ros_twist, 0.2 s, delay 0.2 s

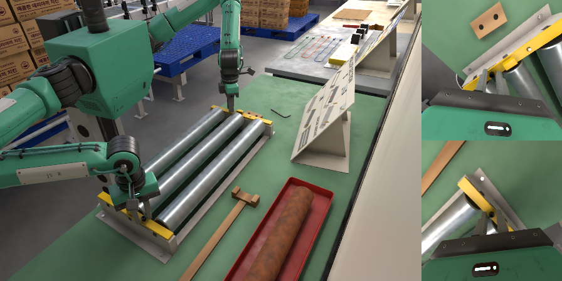R 464 -433 927, 0 -1 -100, -64 -77 0, 20. L 482 174 926, 0 0 -100, 53 -84 0, 20. Base. Camera 856 -779 1517, -36 72 -59, 91 41 -6

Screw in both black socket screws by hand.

right_twist: {linear: {x: 0.000, y: -0.003, z: -0.003}, angular: {x: 0.00, y: 0.00, z: 1.62}}
right_gripper: {position: 0.000}
left_twist: {linear: {x: 0.000, y: 0.005, z: 0.002}, angular: {x: -0.01, y: 0.02, z: 1.69}}
left_gripper: {position: 0.000}
cmd_vel: {linear: {x: 0.000, y: 0.000}, angular: {z: 0.00}}
